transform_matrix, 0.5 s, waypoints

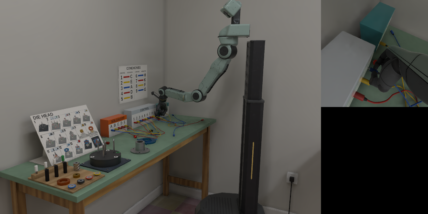R 656 -317 42, 39 21 -90, -31 -89 -34, 0, tips 22 42 129, 24 67 131, 8 54 76, -13 51 67. Base. Camera 202 2208 586, 16 -97 -18, -99 -16 0
matrix: 0.868 -0.306 0.391 0.656 -0.408 -0.888 0.212 -0.317 0.283 -0.344 -0.896 0.042; gripper: 0.000; thumb: 0.022 0.042 0.129; index: 0.024 0.067 0.131; middle: 0.008 0.054 0.076; ring: -0.013 0.051 0.067
base: 0.000 0.000 0.000

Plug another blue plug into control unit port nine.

matrix: 0.868 -0.306 0.392 0.676 -0.409 -0.888 0.211 -0.323 0.283 -0.344 -0.895 0.044; thumb: 0.026 0.067 0.114; index: 0.031 0.042 0.113
